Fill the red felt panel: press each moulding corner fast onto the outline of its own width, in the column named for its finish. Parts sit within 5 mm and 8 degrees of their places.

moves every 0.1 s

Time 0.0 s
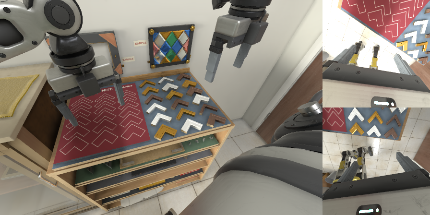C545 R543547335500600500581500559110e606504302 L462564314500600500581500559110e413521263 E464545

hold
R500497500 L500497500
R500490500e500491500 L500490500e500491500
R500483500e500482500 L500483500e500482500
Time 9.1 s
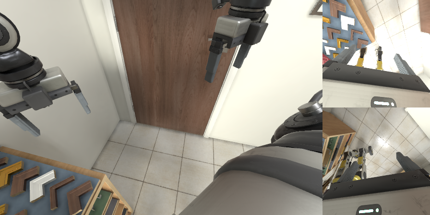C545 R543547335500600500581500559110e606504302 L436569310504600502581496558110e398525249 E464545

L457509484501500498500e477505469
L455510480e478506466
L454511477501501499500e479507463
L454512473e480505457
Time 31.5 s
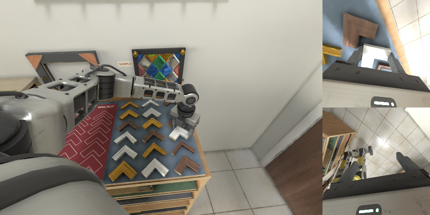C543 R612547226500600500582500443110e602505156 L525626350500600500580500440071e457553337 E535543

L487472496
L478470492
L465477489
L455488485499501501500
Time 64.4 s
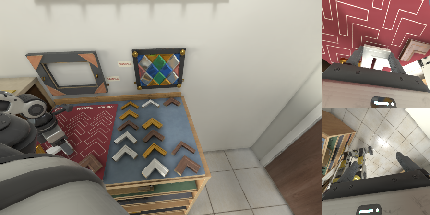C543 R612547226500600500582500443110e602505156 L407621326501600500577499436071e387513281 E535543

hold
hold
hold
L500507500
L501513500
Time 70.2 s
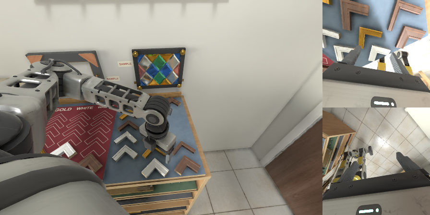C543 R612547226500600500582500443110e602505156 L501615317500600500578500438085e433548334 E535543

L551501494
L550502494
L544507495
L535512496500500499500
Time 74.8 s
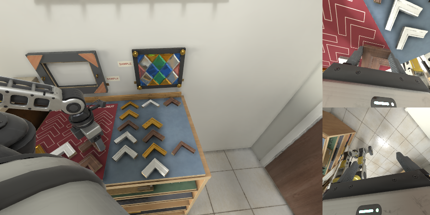C543 R612547226500600500582500443110e602505156 L437618329500600500577500437071e389521295 E535543

L492509502
L498505501
L500502500
hold
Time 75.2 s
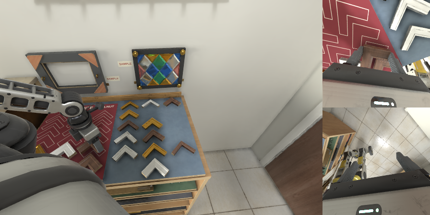C543 R612547226500600500582500443110e602505156 L435621329500600500577500437071e390521295 E535543

hold
L500507499
L500513499
L500513499
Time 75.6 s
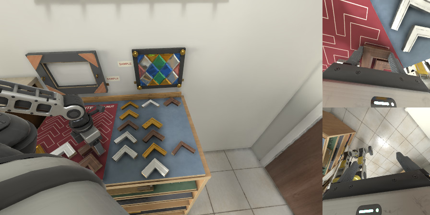C543 R612547226500600500582500443110e602505156 L435624329500600500577500437071e390522297 E535543

L500510500500500500511
L500506500
hold
hold
L500498500
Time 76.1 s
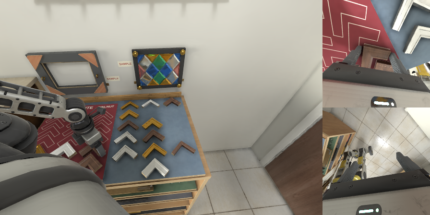C543 R612547226500600500582500443110e602505156 L435627329500600500577500437082e391523299 E535543

L500491501
L501485501
L501489500
L500495500
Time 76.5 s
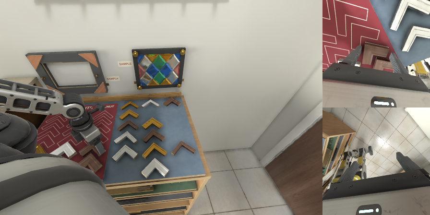C543 R612547226500600500582500443110e602505156 L435622329500600500577500437082e390521296 E535543

hold
hold
L500500500500500500460
L500500500500500500460
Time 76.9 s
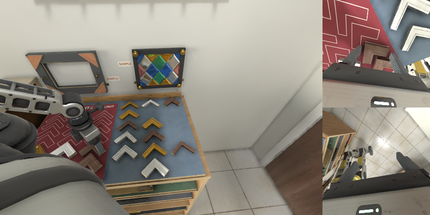C543 R612547226500600500582500443110e602505156 L435622329500600500577500437080e390521296 E535543

L500500500500500500460
hold
hold
L500503500
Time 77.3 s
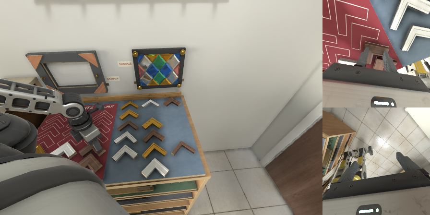C543 R612547226500600500582500443110e602505156 L435622329500600500577500437040e390521296 E535543

L500506500
L500506500
hold
L500501500
L500501500
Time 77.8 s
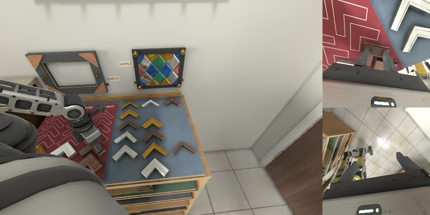C543 R612547226500600500582500443110e602505156 L435624329500600500577500437040e390522297 E535543

hold
L499502500
hold
L499503500
L500505500
L500507500
L499508500
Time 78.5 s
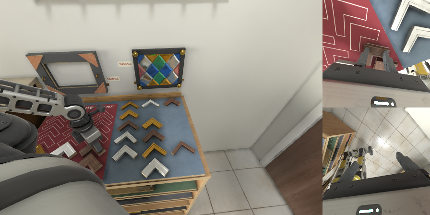C543 R612547226500600500582500443110e602505156 L435624329500600500577500437040e390522298 E535543

hold
hold
L499498500
L500489501
L506482504
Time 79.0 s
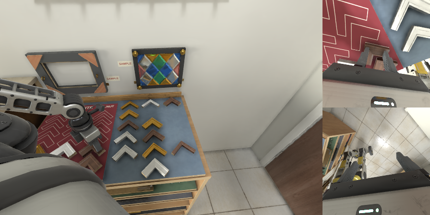C543 R612547226500600500582500443110e602505156 L435622329500600500577500437040e390521296 E535543

L512481506
L522485513
L532490520500500499540
L540495524500501500540
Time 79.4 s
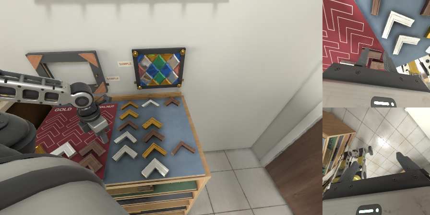C543 R612547226500600500582500443110e602505156 L444615335500600500577500437040e392524301 E535543

L544498526500501500540
L546500528500501500514
L546500528
L546500527e535517535
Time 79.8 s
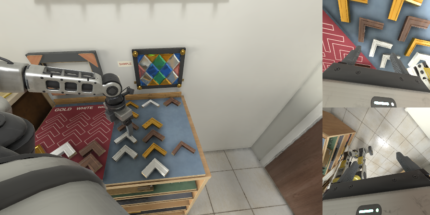C543 R612547226500600500582500443110e602505156 L462615345500600500576500435084e403535317 E535543

L546500527e538515532
Re499497501 L546500528501501500500
L545503526
L539507524
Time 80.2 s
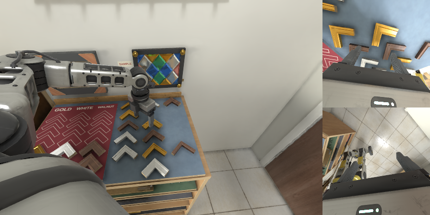C543 R612547226500600500582500443110e602505156 L484616359500600500576500435084e421541330 E535543

L531512519
L520515512
L511516507500501499500
L505512503
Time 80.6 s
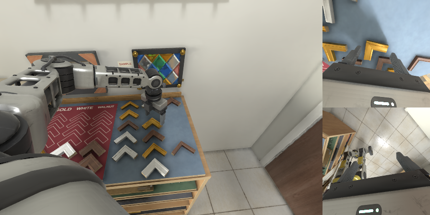C543 R612547226500600500582500443110e602505156 L494621365500600500575500434084e432546334 E535543

L502506501
hold
L499501500
hold
hold
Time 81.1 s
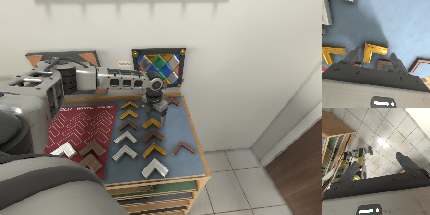C543 R612547226500600500582500443110e602505156 L495623365501600500575499434084e433547334 E535543

L500508500
L500516500500500501500
L499516500
L500511500
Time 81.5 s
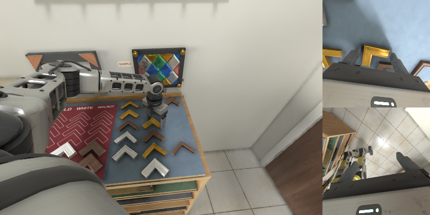C543 R612547226500600500582500443110e601505156 L494628365500600500575500434084e434549334 E535543

hold
L500501500
L500500500500500500477
hold
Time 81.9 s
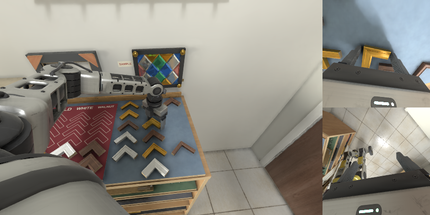C543 R612547226500600500582500443110e602505156 L494630365500600500575500434079e434550334 E535543

hold
hold
L500498500
L499490500
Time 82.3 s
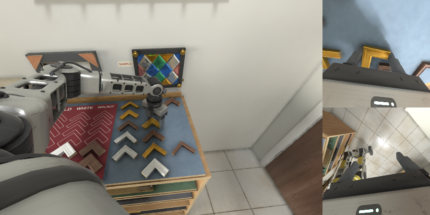C543 R612547226500600500582500443110e602505156 L494629365500600500575500434071e434549334 E535543

L496480500
L488473497
L479471494500500500500
L466477492
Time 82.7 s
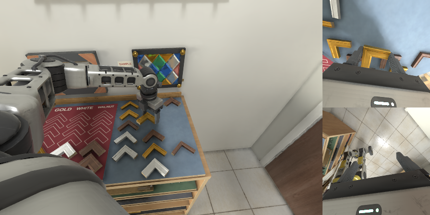C543 R612547226500600500582500443110e602505156 L487617363500600500575500434071e427545332 E535543

L456486490
L451495489
L449499489500499500500
L449500488
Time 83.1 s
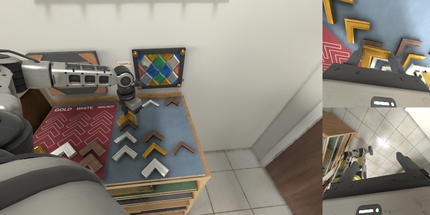C543 R612547226500600500582500443110e602505156 L466615358500600500576500435071e410538323 E535543

L449500488
L449500488
L449500489
L449500489499499500500
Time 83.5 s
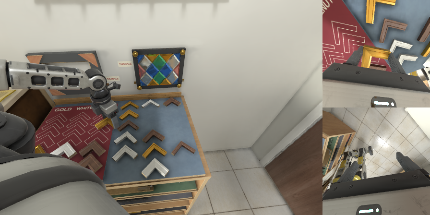C543 R612547226500600500582500443110e602505156 L443615353500600500576500435071e397530310 E535543

L450500488e481485471
L450500488
L450500489
L448501489500499501500
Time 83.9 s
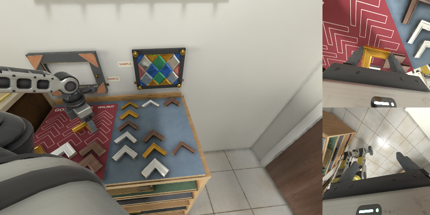C543 R612547226500600500582500443110e602505156 L421615348500600500576500435071e390523297 E535543

L449500489
L449500489
L449500488
L449500488
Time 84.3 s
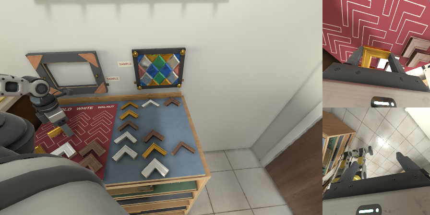C543 R612547226500600500582500443110e602505156 L398615343500600500577500436071e387518287 E535543

L451500489e496498484
L456504491e497502488
L463508492e498505495
L475511494
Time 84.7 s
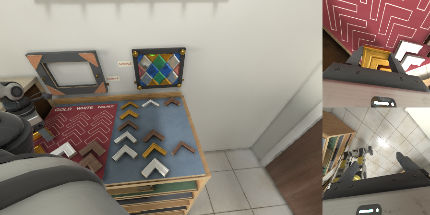C543 R612547226500600500582500443110e602505156 L380617339500600500577500436071e386518282 E535543

L485512497500499500500
L493509499
L498505500
L500502500
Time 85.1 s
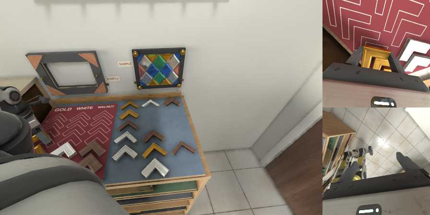C543 R612547226500600500582500443110e602505156 L378621338500600500577500437071e386520283 E535543

L500501500
hold
hold
L500506499
L500512499
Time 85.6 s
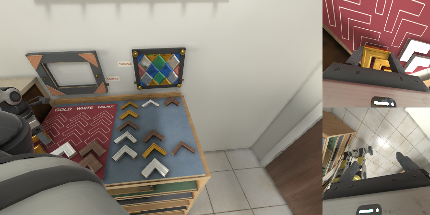C543 R612547226500600500582500443110e602505156 L378622338500600500577500437071e386520284 E535543

L500513500
L500510500500501500511
L500505499
hold
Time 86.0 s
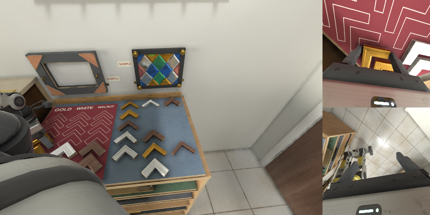C543 R612547226500600500582500443110e602505156 L378626338500600500577500436082e386522286 E535543

L500500500
L500499501
L500492501
L500486501
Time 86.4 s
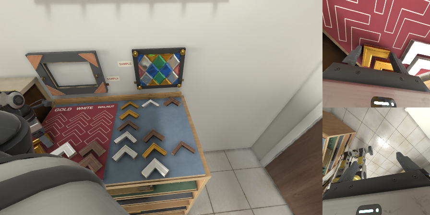C543 R612547226500600500582500443110e602505156 L378624338500600500577500436082e386521285 E535543

L500488500
L500494500
hold
hold
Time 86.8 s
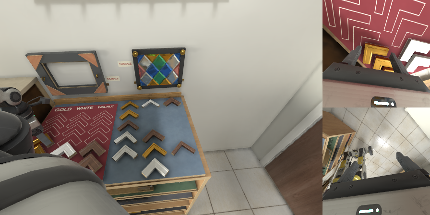C543 R612547226500600500582500443110e602505156 L378622338500600500577500436082e386520284 E535543

L500500500500500500460
L500500500500499500460
L500500500500500500476
hold
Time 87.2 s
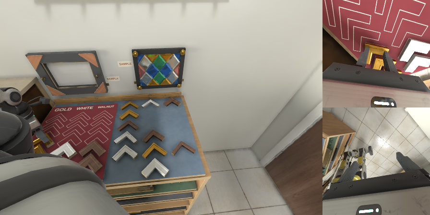C543 R612547226500600500582500443110e602505156 L378622338500600500577500436040e386520284 E535543

L500501500
L500504500
L500506500
L500505500
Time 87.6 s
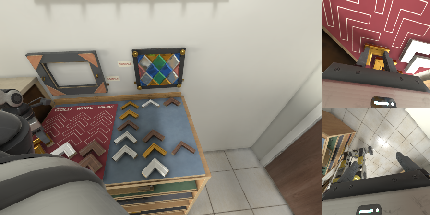C543 R612547226500600500582500443110e602505156 L378623338500600500577500436040e386520285 E535543

hold
L500501500
L500501500
L500502500
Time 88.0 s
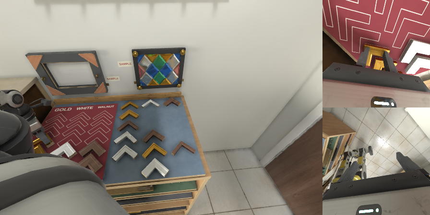C543 R612547226500600500582500443110e602505156 L378624338500600500577500436040e386521285 E535543

hold
L500502500
L500503500
L500506500
L500509500
L500510500
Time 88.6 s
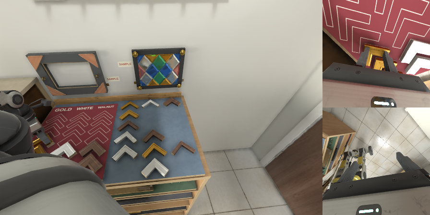C543 R612548226500600500582500443110e601505156 L377624339500600500577500436040e386521286 E535543

hold
hold
L500499500
L501489500
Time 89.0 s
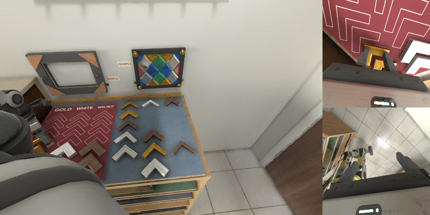C543 R612547226500600500582500443110e602505156 L378623338500600500577500436040e386521285 E535543

L506481499
L513480496
L524485494
L535490492500500500540
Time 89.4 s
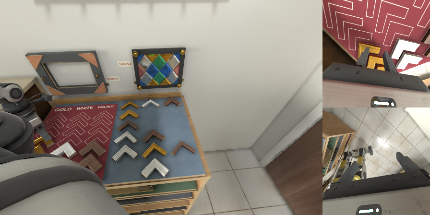C543 R612547226500600500582500443110e602505156 L386616336500600500577500436040e386516281 E535543

L544494490500500500540e500492493
L549498489500500500536
L551500489
L551501488
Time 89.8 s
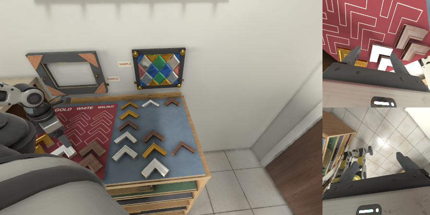C543 R612547226500600500582500443110e602505156 L404615332499600500577501436085e386513280 E535543

L551501489
L551500489
L551500488e502511516
L551500488e503516519
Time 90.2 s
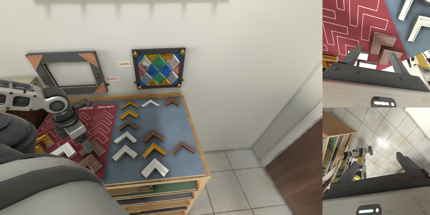C543 R612547226500600500582500443110e602505156 L430615326499600500577501436085e387515287 E535543

L551500488500501500500
L551501488
L551501488
L551500488
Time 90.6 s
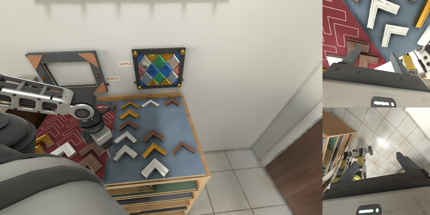C543 R612547226500600500582500443110e602505156 L452615321499600500576501435085e391523300 E535543

L551500489500500499500
L551500489
L551500489
L551500488
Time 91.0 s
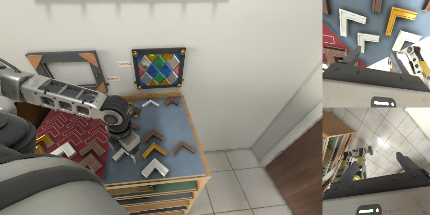C543 R612547226500600500582500443110e602505156 L475615316500600500576500435085e404536317 E535543

L551501488e547526536
L549502489e551523531
L543507490500501500500e547521523
L535513491
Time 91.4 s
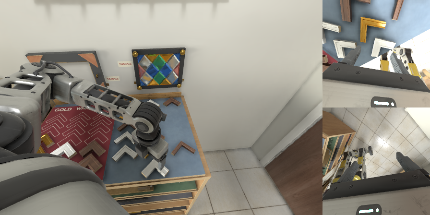C543 R612547226500600500582500443110e602505156 L493616312499600500576501435085e425547330 E535543

L523516494
L513515497
L505511499
L502506500
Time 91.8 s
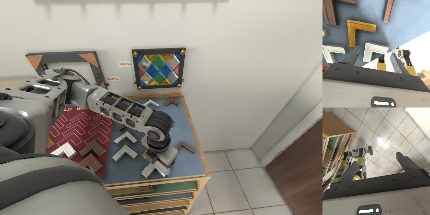C543 R612547226500600500582500443110e602505156 L500623310500600500576501434085e433553332 E535543

hold
hold
hold
L500508500
L500516500
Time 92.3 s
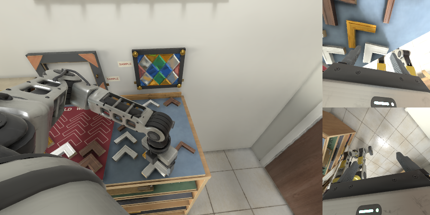C543 R612547226500600500582500443110e602505156 L500625311500600500576500434085e433553332 E535543

L500516500
L500511500
L500506500
hold
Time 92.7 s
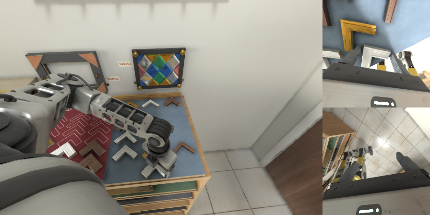C543 R612547226500600500582500443110e602505156 L500630310500600500575500434085e434556332 E535543

hold
L500500500500500500476
hold
hold
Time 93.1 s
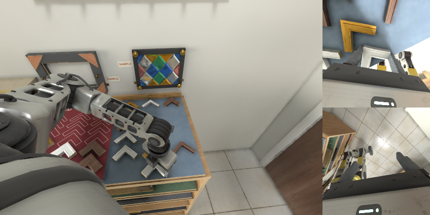C543 R612547226500600500582500443110e602505156 L500630311500600500575500434071e434556332 E535543

hold
L500498500
L499490500
L496480501
